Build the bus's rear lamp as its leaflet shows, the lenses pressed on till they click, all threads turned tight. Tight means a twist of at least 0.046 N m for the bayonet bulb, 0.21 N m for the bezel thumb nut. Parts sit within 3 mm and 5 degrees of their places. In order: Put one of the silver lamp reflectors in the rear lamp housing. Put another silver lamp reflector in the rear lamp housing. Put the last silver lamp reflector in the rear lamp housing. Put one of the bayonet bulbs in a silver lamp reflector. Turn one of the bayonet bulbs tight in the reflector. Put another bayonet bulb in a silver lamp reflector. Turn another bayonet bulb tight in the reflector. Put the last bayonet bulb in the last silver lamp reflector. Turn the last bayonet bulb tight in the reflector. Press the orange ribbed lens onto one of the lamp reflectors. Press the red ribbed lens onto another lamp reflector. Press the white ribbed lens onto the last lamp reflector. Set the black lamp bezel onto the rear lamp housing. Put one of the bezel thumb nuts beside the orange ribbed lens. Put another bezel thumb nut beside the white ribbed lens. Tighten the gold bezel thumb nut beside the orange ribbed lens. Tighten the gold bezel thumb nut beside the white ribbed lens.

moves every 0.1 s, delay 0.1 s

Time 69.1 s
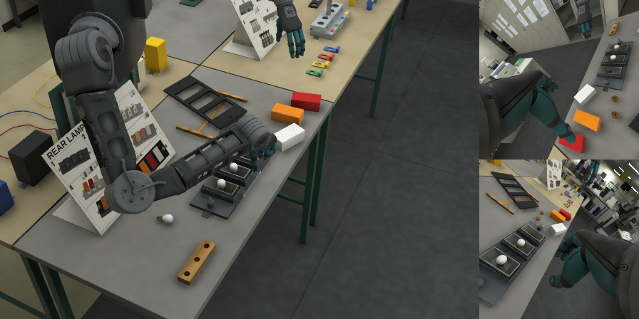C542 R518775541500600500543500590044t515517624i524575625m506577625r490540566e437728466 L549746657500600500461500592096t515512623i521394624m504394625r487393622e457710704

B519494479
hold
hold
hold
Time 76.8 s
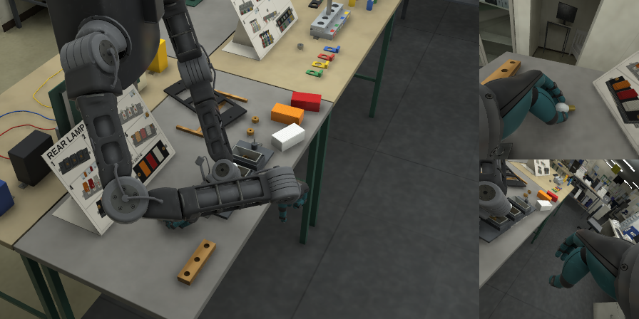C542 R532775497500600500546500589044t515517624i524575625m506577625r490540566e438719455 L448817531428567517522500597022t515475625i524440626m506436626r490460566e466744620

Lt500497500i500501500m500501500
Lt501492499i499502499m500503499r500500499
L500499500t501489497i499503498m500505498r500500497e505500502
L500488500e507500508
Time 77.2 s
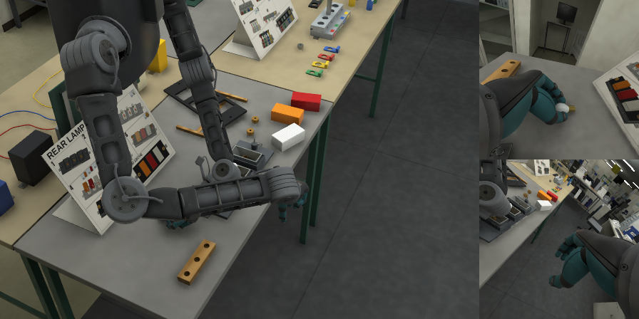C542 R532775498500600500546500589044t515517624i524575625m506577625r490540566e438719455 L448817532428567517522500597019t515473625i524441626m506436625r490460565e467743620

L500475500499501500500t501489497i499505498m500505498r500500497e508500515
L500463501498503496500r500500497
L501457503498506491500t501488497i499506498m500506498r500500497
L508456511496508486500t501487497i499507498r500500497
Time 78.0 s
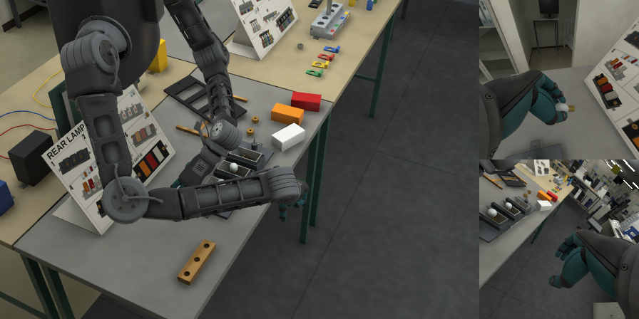C542 R533775497500600500546500589044t515517624i524575625m506577625r490540566e438719455 L458793543456588519540500591018t515472624i524442625m506437625r490460558e478740642

L534494541489514480500
L534495542488514480500r499499499
L533495542487514480500
L533496542486514480500
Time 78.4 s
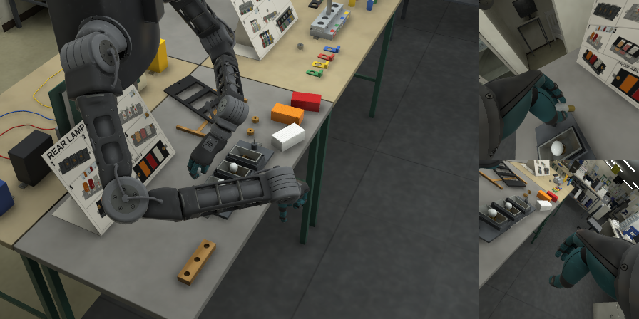C542 R533775497500600500546500589044t515517624i524575625m506577625r490540566e438719455 L472790560487599509558501582018t515472624i524442625m506437625r490458556e483733661

L534496542484514481500r500499500
L534496543484514483500t502488497i498506498m500506498
L534497543484514484500t501490498i498505498m500504499
L534497543484513485500
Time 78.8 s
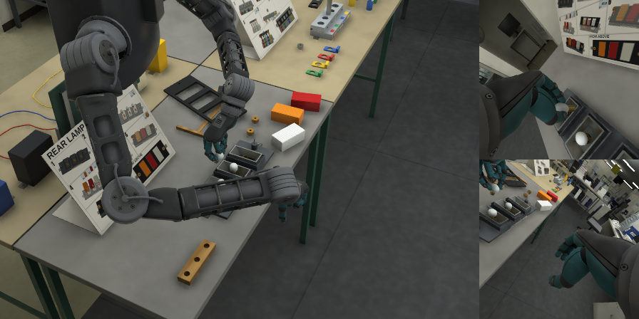C542 R533775498500600500546500589044t515517624i524575625m506577625r490540566e438719455 L487789577512598487573500569018t515473624i524441625m506437625r490457556e482722681

L535498542483512487500
L535500542484511488500
L533506540485511490500
L523516528488509492500
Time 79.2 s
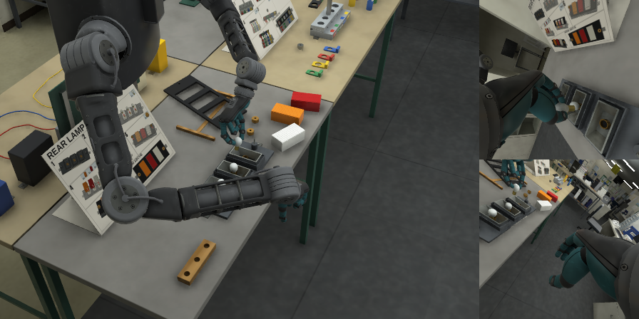C542 R533775498500600500546500589044t515517624i524575625m506577625r490540566e438719455 L502788593525589463583501556019t515473624i523441625m506437625r490457556e477709696

L513525515491506494500
L504526504
L501522500
L500513499500501500500
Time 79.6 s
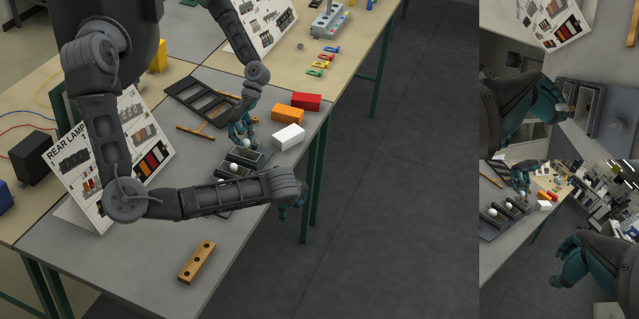C542 R532775497500600500547500589044t515517624i524575625m506577625r490540566e438719455 L505797597527585454586500552019t515473624i523441625m506437625r490457556e475712695

L499506500
hold
hold
L500500500
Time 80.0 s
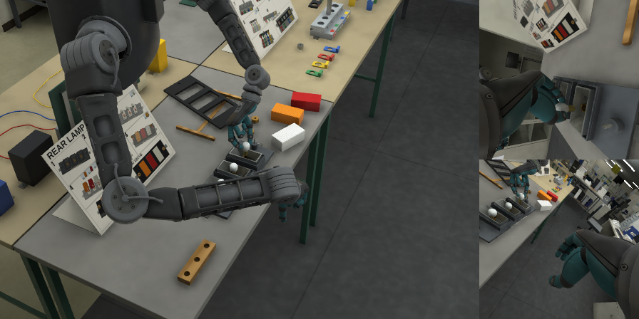C542 R533775497500600500546500589044t515517624i524575625m506577625r490540566e438719455 L505799597527585454586500551019t515473624i523441625m506437625r490457556e475713694

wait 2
L500507504500500498500
L499514509500500497500
L498517509
L499516505
L500514501
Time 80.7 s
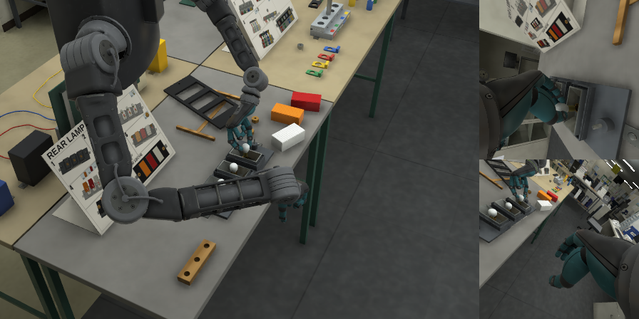C542 R532775498500600500546500589044t515517624i524575625m506577625r490540566e438719455 L505804600529584454586498551019t515473624i523441625m506437625r490457556e473715694

L500513500500501499500
L501508501500506499500
L501503501500511500500
L502501501500514500500t503488497m500506498
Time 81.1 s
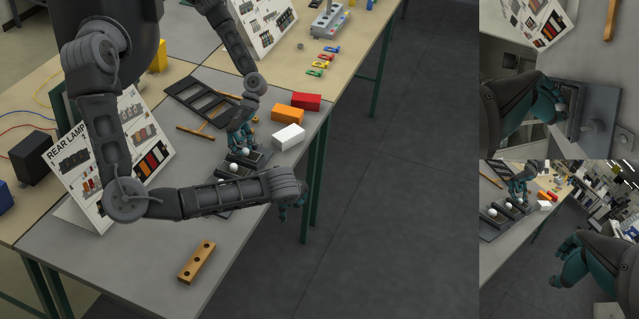C542 R533775498500600500546500589044t515517624i524575625m506577625r490540566e438719455 L505808600527584453588497547018t514473624i523442625m506437625r490457556e474717691

L502500501500514500500t503487496
L501500501500509500500t503485496i499506498m499507497
hold
Lt501491498i499505498m500505498
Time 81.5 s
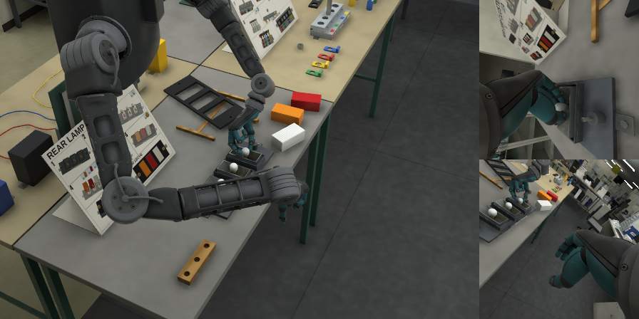C542 R533775497500600500547500589044t515517624i524575625m506577625r490540566e438719455 L505808600520584449594498533018t515472624i523441625m506437625r490457556e476718689

hold
hold
L500500500t501495499i500502499m500503499
Lt500499500i500500501m499500500
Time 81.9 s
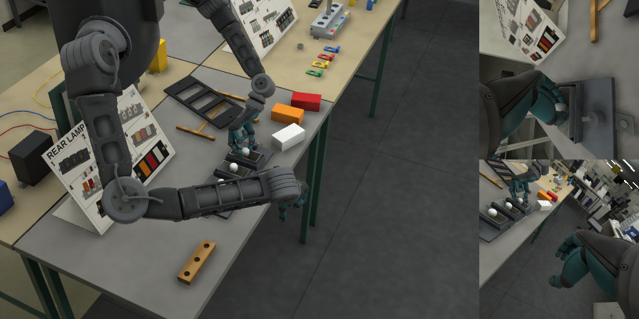C542 R533775497500600500546500589044t515517624i524575625m506577625r490540566e438719455 L505808600520584449594498533019t515473624i524441625m506436625r490457556e476718689

L500499500t500502500i500498500m499498500
L500497500t500504500i500496500m499496500
L500487500t500510500i500487500m500490500r500501502
L500479500501499500500t500515500i500480500m501485500r500501505
L501481500506493503500t500510500i500484500r500501505
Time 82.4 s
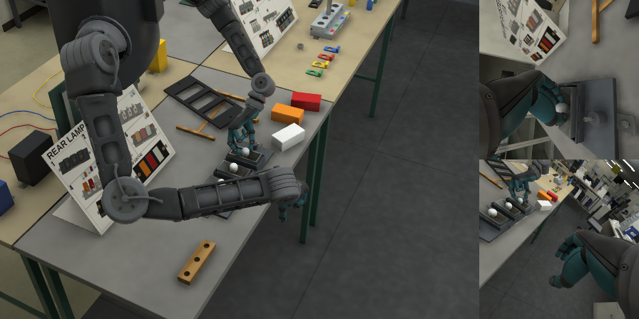C542 R532775497500600500546500589044t515517624i524575625m506577625r490540566e438719455 L505805600520584449594498533034t515480624i524432626m505429626r490458557e476715691

L501490498511485506500r500501506
L501495496515480508500r500501505
L501497496516478509500e508497498
L502497495515477511500r500501502e509499495
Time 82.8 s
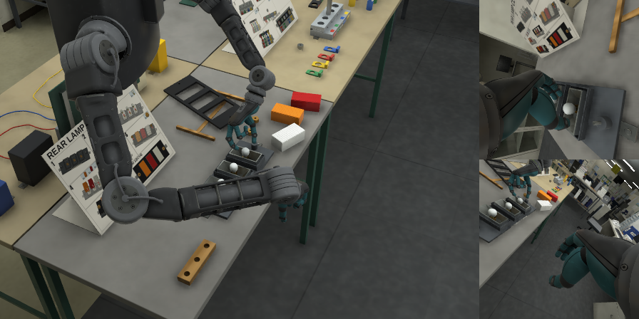C542 R532775497500600500546500589044t515517624i524575625m506577625r490540566e438719455 L505801600521592468586499552052t515487624i524420625m506420625r490459564e478713692

L503498496514477512500
L503498496513478513500
L503498497512479513500
L504498497509483512500
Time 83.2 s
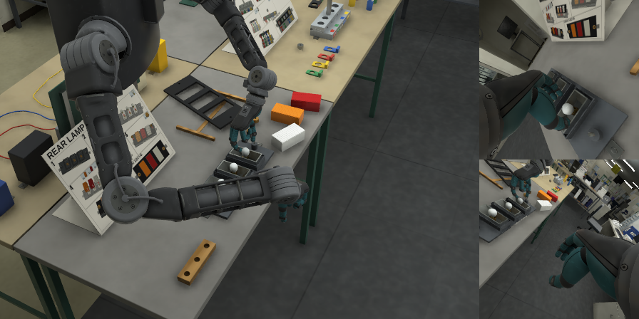C542 R533775497500600500546500589044t515517624i524575625m506577625r490540566e438719455 L506800599511599491565500576053t515487624i524420625m506419625r490460566e481714689

L503499498506487509500
L501500499503493505500
L500500500501497502500
hold
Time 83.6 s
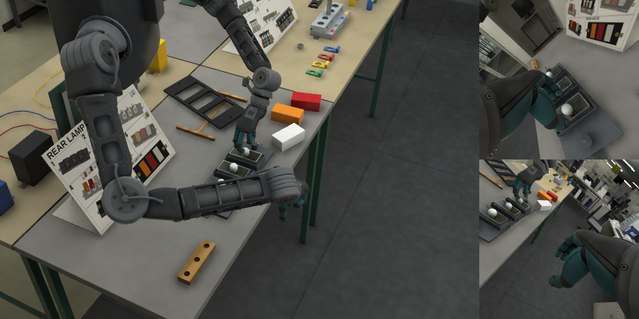C542 R533775498500600500546500589044t515517624i524575625m506577625r490540566e438719455 L506800599500600499553500585053t515487624i524420625m506419625r490460566e482715688

hold
hold
L498507499t500495500i500505500m500505500
L497514497
L497518497t500495500i500505500m500505500
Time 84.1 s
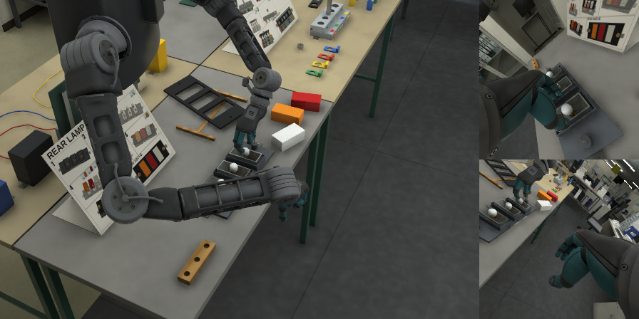C542 R533775498500600500546500589044t515517624i524575625m506577625r490540566e438719455 L506801599500600499552500585048t515485624i524422625m506422625r490460566e482717687

L499517499t500496500i500505500m500505500
L500511500t500496500i500505500m500505500
Lt500496500i500505500m500505500
Lt500496500i500505500m500505500
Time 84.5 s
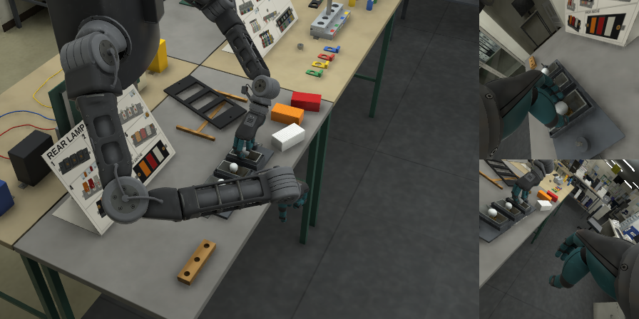C542 R533775497500600500546500589044t515517624i524575625m506577625r490540566e438719455 L506807598500600499552501585037t515480624i524428625m506428625r490460566e481719685

Lt500496500i500505500m500505500
Lt500496500i500505500m500505500
Lt500495500i500505500m500505500
Lt500495500i500505500m500505500
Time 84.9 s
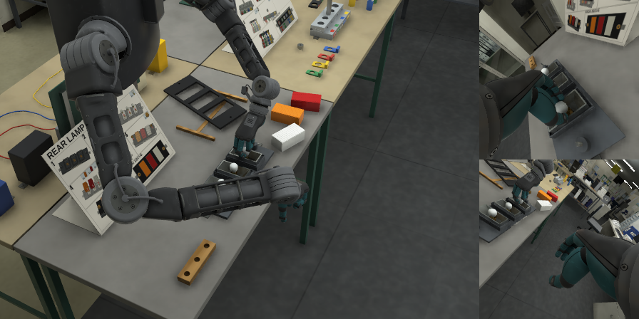C542 R533775497500600500546500589044t515517624i524575625m506577625r490540566e438719455 L506807598500600499552501585026t515476624i524434625m506434625r490460566e481719685

Lt500495500i500505500m500505500
Lt500500499i500505500m500501500
L500500501501502500500t500495498i500502499m500503498
L500501501501510500500t501488497i499504498m500505497r500499498
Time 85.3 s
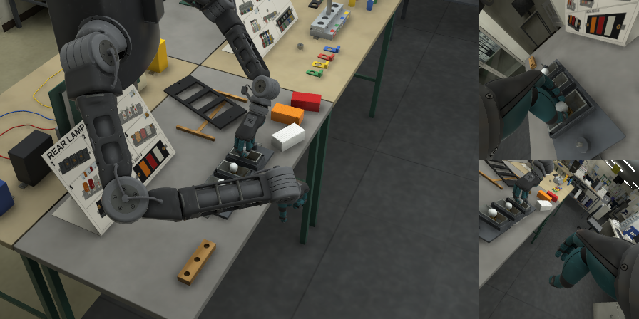C542 R533775497500600500546500589044t515517624i524575625m506577625r490540566e438719455 L506807598500600499552501585022t515474624i524438626m506437626r490460566e482719685

L500501501500521500500t501483496i499506498m500508497r500500497
L500500500500534500500t501488497i499505498m500507497
L500500501500543500500r500500497
L500500500500548500500r500500497
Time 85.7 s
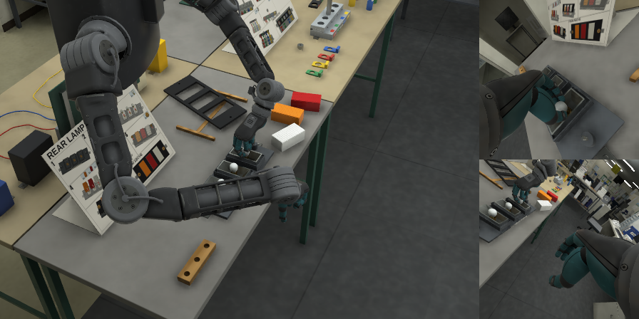C542 R533775498500600500546500589044t515517624i524575625m506577625r490540566e438719455 L506807598500600500579500562019t515472624i524438625m507437625r490460563e488721677

L500500501500549500500t502487497i499506499
L500500501501549500500t502485496i499506498m499508497r500499497e524499466
L500500501501548500500t502483496i498507498m499509497
L500500501501548500500r500499497
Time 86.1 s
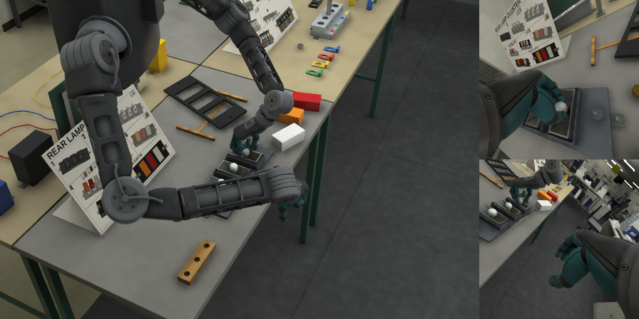C542 R533775497500600500546500589044t515517624i524575625m506577625r490540566e438719455 L506807599500600499600500498019t515472624i524439625m506437625r490459559e497721664

L500499501501546500500t501488497i499504499m500506498
L500499501501539499500i499505499r500499498
L500499502500529500500t499488497
L500498502500515500500t497488497r500499499
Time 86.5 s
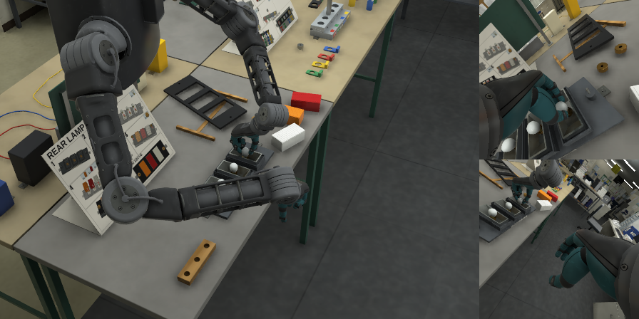C542 R533775497500600500546500589044t515517624i524575625m506577625r490540566e438719455 L506807599500600500581500442019t518472624i523439625m506438625r490458557e502720655

L500497501t496486496i500506498r500499499
L499496500t496484495m500506497
L499495500500500500500t496482495m500507497
hold
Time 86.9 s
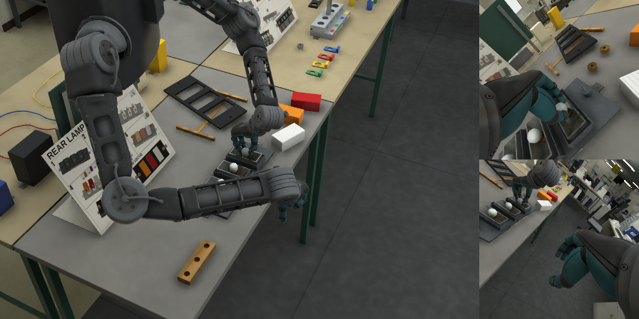C542 R533775497500600500546500589044t515517624i524575625m506577625r490540566e438719455 L506807599500600500576500435018t518473625i524441625m506438625r490457556e502720655

hold
hold
L499496500t497487496i499503499m500506498
Lt499495499i500501500m500502499
L499495500t500501500i500499500m500499500
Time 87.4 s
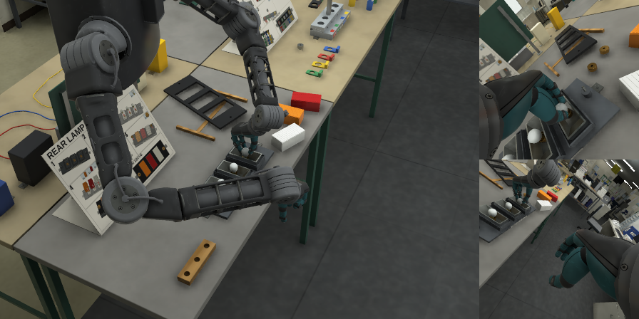C542 R533775497500600500546500589044t515517624i524575625m506577625r490540566e438719455 L506806599500600500576500435018t517473625i524441625m506438626r490457555e502719655

L499494499t500503500i500497500m500497500
L499487500t500505500i500494500m500494500
L500478501500499500500t499515500i500482501m500484500r500502504
L505471507500491500500t499524499i500474501m500474499r500501505
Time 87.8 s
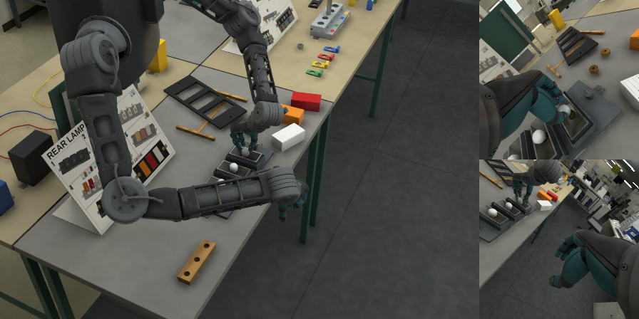C542 R532775497500600500546500589044t515517624i524575625m506577625r490540566e438719455 L505801599500600500576500435031t517479625i524434625m506431626r490457556e503718657

L510472513500482500500t499524499i500471500m500473499r500500506
L516483524500475500500m500482500r500501506
L519496531500473501500t499507500e493488532
L521504533500471501500i500497500r500502504
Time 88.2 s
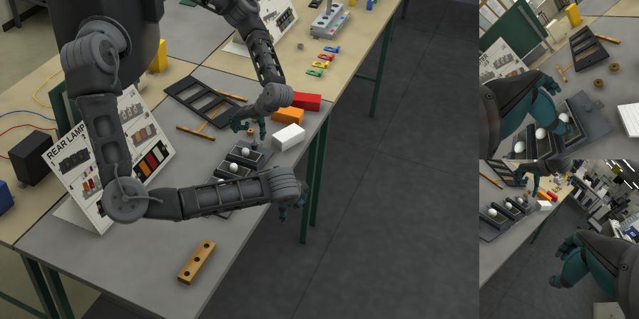C542 R533775497500600500546500589044t515517624i524575625m506577625r490540566e438719455 L511793608500600500592500462082t516502624i524405625m506404625r490459564e501713669

L521505531500471500500
L520505530500471500500
L518506529500472500500
L519505528500472500500
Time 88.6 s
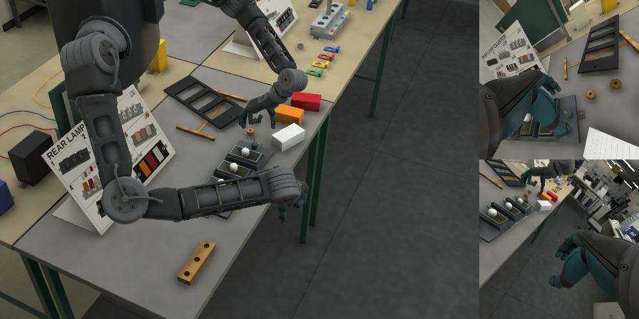C542 R533775498500600500547500589044t515517624i524575625m506577625r490540566e438719455 L519795620500600500600500502083t515503624i524404625m506404626r490460566e496710679

L518505527500472500500
L518505527500471500500
L518506528500471500500
L518506529500472500500
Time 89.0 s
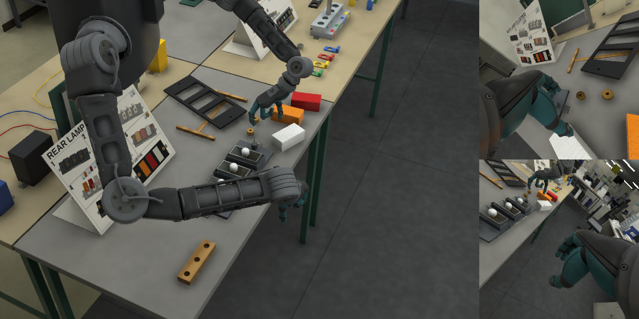C542 R533775498500600500546500589044t515517624i524575625m506577625r490540566e438719455 L526797631500600500591500541083t515503624i524404625m506404626r490460566e491708687

L519505529500472500500e490492515
L519506530500472500500e491492513
L521505531500471500500
L522506532500472500500
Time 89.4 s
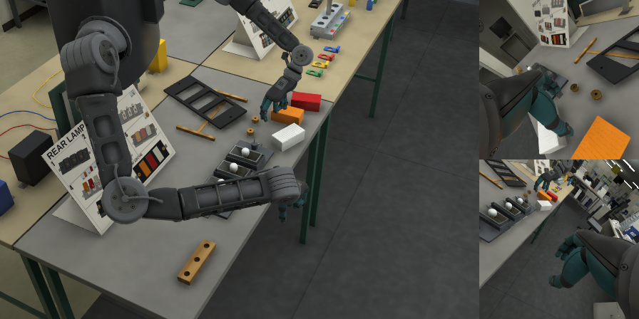C542 R533775497500600500546500589044t515517624i524575625m506577625r490540566e438719455 L534799644499600500567500574083t515503624i524404625m506404626r490460566e487705692

L522507533500474500500
L519506529500479499500
L515504523500485499500
L509502513500492500500
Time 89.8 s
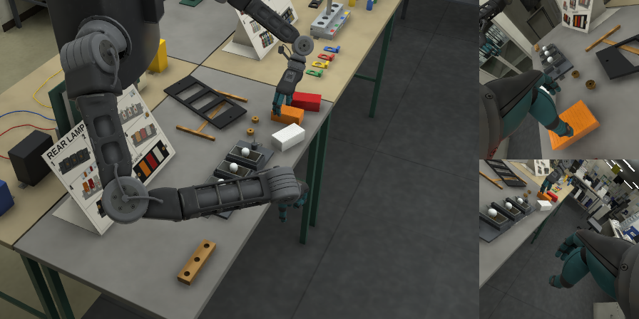C542 R533775498500600500546500589044t515517624i524575625m506577625r490540566e438719455 L542801656500600500542500591083t515503624i524404625m506404626r490460566e485705694

L504501506500497500500
hold
hold
hold
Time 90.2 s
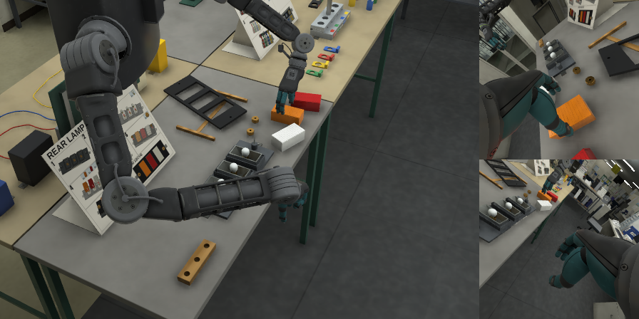C542 R533775498500600500546500589044t515517624i524575625m506577625r490540566e438719455 L543802658500600500539500592083t515503624i524404625m506404626r490460566e485705693

L504510501500499500500t500495500i500505500m500504500
L508520502
L507525501500499500500m500504500
L504523500t500496500i500505500m500505500
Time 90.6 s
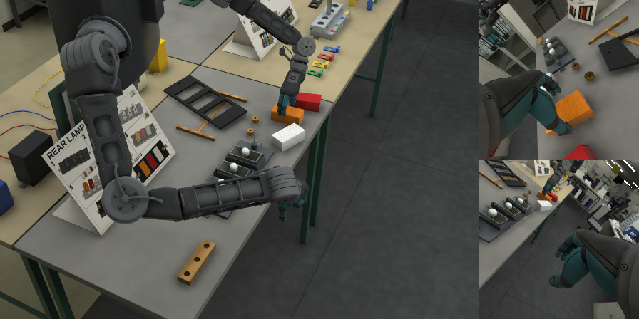C542 R533775497500600500547500589044t515517624i524575625m506577625r490540566e438719455 L546808658500600499538501592074t515498625i524409625m506408626r490460566e487710688

L501515501t500496500i500505500
Lt500496500i500505500m500505500
Lt500496500i500505500m500505500
Lt500496500i500505500m500505500
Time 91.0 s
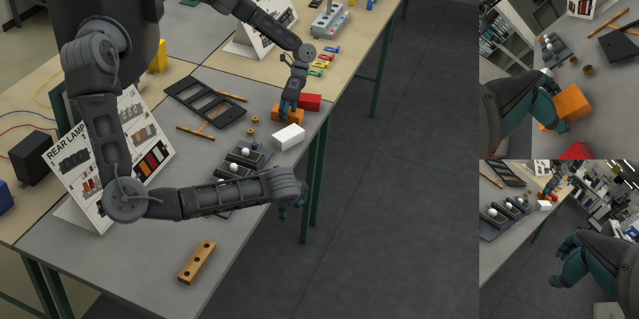C542 R533775498500600500546500589044t515517624i524575625m506577625r490540566e438719455 L546812658500600500538500592064t515494625i524415625m506413626r490460566e488712686

L500500500t500496500i500505500m500505500
Lt500496500i500505500m500505500
Lt500496500i500505500m500505500
Lt500496500i500505500m500505500
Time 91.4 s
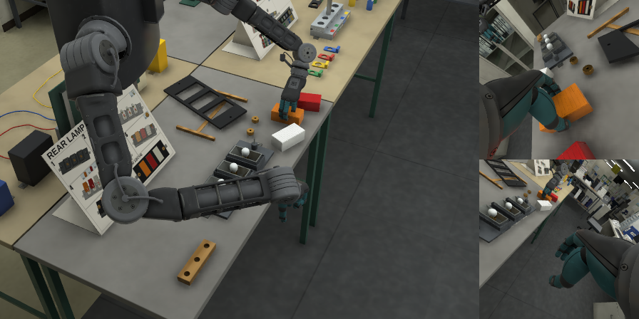C542 R533775497500600500546500589044t515517624i524575625m506577625r490540566e438719455 L546812658500600500538500592054t515489625i524420626m506419626r490460566e488712686

Lt500501500i499500500m500506500
Lt500494500i500503500m500503499
Lt501479497i499510498m500509497r500499498
Lt502464492i499517497m500514495r500500497
Lt503461490i498518496m500517495
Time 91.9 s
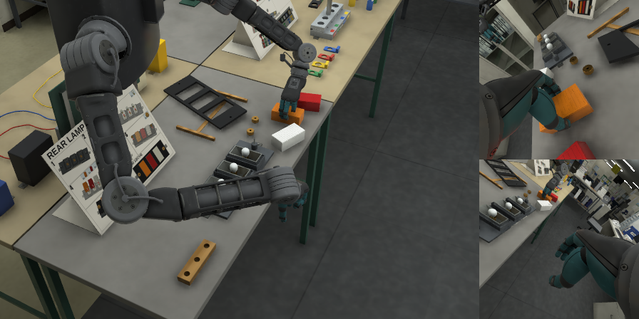C542 R533775498500600500546500589044t515517624i524575625m506577625r490540566e438719455 L546812658500600500538500592050t515488624i524422625m506422625r490460564e488712686

L500498500t503461490i498520496m500519495r500500497
L500487500r500500497
L500474500e496482518
L498462498m499519494r500499497
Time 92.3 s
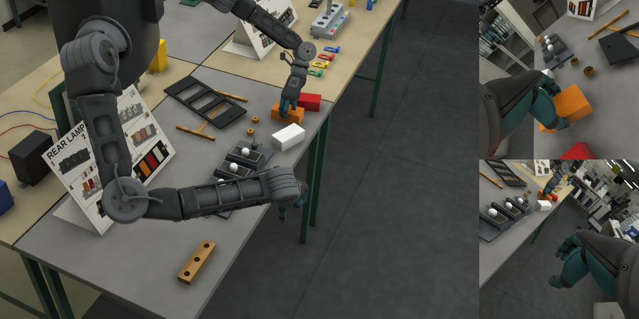C542 R532775497500600500546500589044t515517624i524575625m506577625r490540566e438719455 L546807658500600500538500592050t515487625i524423625m507422625r490460561e487709689

L495458491
L486466476
L477478462500501500500t504461489r500499497
L470488453
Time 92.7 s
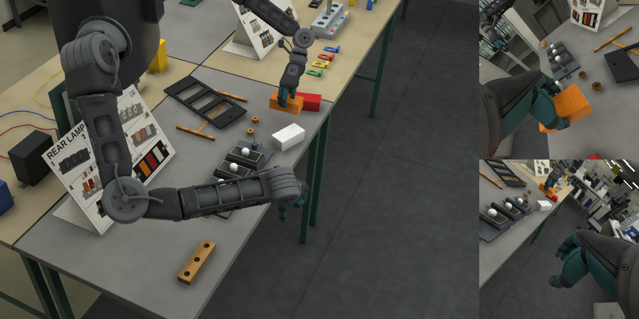C542 R533775498500600500546500589044t515517624i524575625m506577625r490540566e438719455 L541793649500600500538499592050t515487625i524423625m506423625r490459558e483700698

L469492452
L470494452499501500500e500498501
L471495452
L471495451499501500500
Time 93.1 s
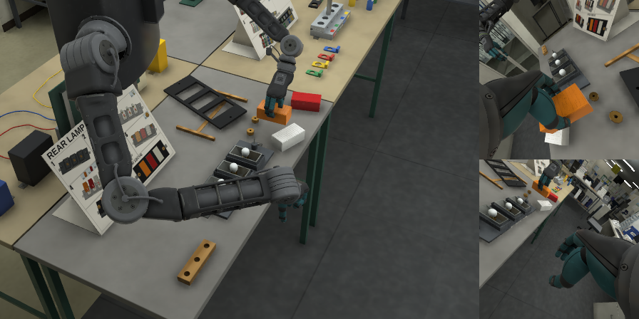C542 R533775497500600500546500589044t515517624i524575625m506577625r490540566e438719455 L529791630501600500540500592049t516487625i523422625m506422625r490458556e482699699

L470495451
L470495452500501500500
L471494452500501500500
L471494452
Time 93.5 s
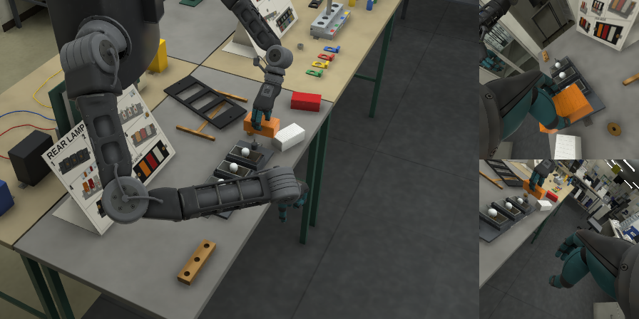C542 R533775498500600500546500589044t515517624i524575625m506577625r490540566e438719455 L517789610500600500541500591049t516487625i523422625m506422625r490458556e483704695

L471494451499501500500
L470495452e510515482
L470495452500501500500
L471495452500501500500
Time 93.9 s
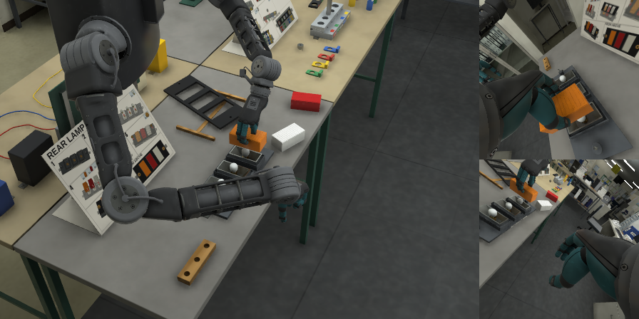C542 R533775498500600500546500589044t515517624i524575625m506577625r490540566e438719455 L505787590500600500542500591049t516487625i523422625m506422625r490458556e487710688

L470495452
L470495452
L470497453500501500500
L474505456
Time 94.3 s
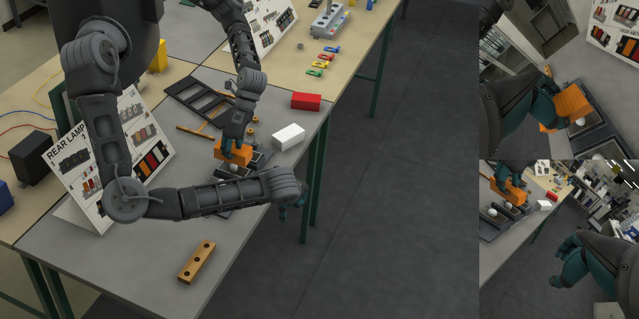C542 R533775498500600500546500589044t515517624i524575625m506577625r490540566e438719455 L493786570500600500543500590049t516487625i523422625m506422625r490458556e490719676

L478513464
L486521479
L495524492
L500525500
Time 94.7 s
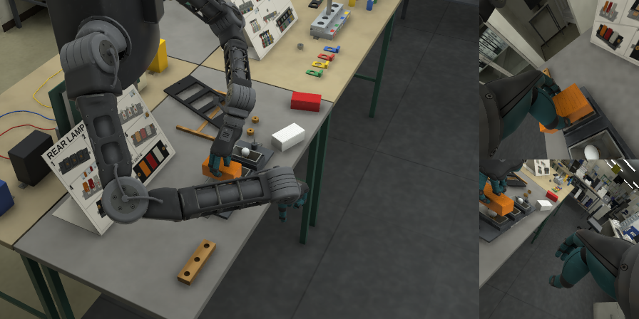C542 R533775497500600500546500589044t515517624i524575625m506577625r490540566e438719455 L487793560500600501544500590049t516487625i523422625m506422625r490458556e490726666

L501521501t502462489r500499499
L500513500
hold
L500501500
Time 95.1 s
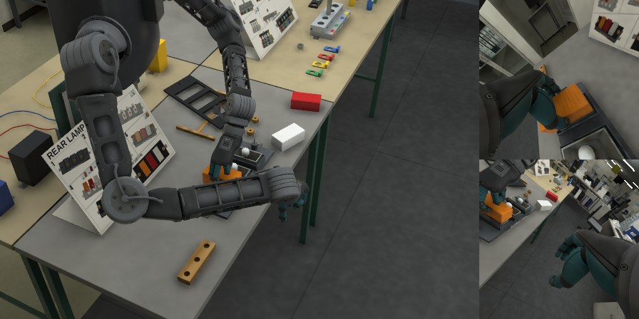C542 R533775497500600500546500589044t515517624i524575625m506577625r490540566e438719455 L487799560500600500543500590049t515487624i523422625m506422625r490457555e488728665

hold
hold
hold
L499501503495501501500
L497503506491502502500
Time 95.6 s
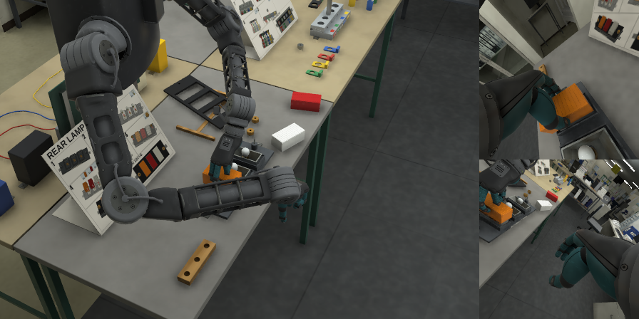C542 R533775497500600500546500589044t515517624i524575625m506577625r490540566e438719455 L487799560500600500544500590049t515487624i523423625m506422625r490457555e488727666

L498505507492502501500
L499505503
L500503499498500500500
L500502499
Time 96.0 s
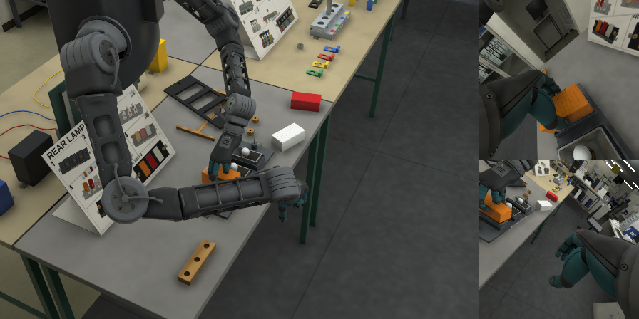C542 R533775498500600500546500589044t515517624i524575625m506577625r490540566e438719455 L486801561499600491545509589049t515487624i523423625m506422625r490457555e486727669

L501501499
L501500497
L501500496501500500500
L501502497
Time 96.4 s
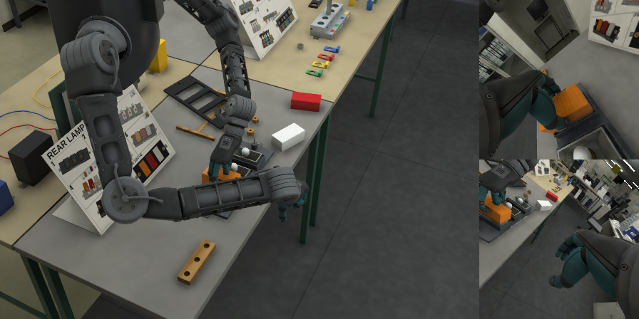C542 R533775497500600500546500589044t515517624i524575625m506577625r490540566e438719455 L486802561498599490545510589049t515487624i523423625m506422625r490457555e486728668

L501504499501500500500
L500505500501500500500
L500505500
L500504500501500500500
